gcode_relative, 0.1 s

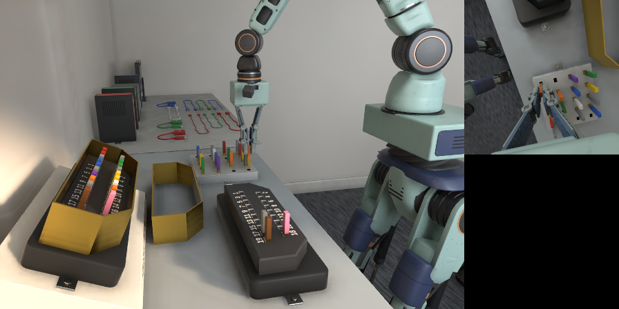R 424 -144 94, 0 0 -100, 100 -2 0, 7. Base. Camera 675 810 394, -20 -93 -31, -98 21 -1

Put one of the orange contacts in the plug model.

G91 G1 X0.8 Y8.8 Z16.9 A0.0 B0.0 C0.0 S0.0
